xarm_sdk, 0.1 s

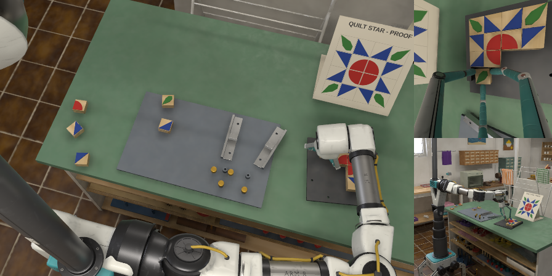R 543 -522 38, 33 -15 -93, -86 37 -36, 41, tips 0 -27 199, 23 13 200, -23 13 200. Base. Camera -73 -283 1333, 39 10 -91, 25 -97 0
arm.set_servo_cartesian([542.8, -522.5, 37.7, -158.8, -0.5, -113.6])
arm.set_gripper_position(199)
arm.move_thumb(0.0, -26.9, 199.4)
arm.move_index(23.3, 13.4, 199.5)
arm.move_middle(-23.2, 13.4, 199.8)
base.move(0.0, 0.0, 0.0)

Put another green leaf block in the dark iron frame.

arm.set_servo_cartesian([553.5, -523.9, 38.9, -155.2, -0.2, -120.7])
arm.set_gripper_position(170)
arm.move_thumb(0.0, -25.9, 199.4)
arm.move_index(22.3, 13.4, 199.5)
arm.move_middle(-22.2, 13.4, 199.8)
base.move(-0.1, 0.0, 0.0)
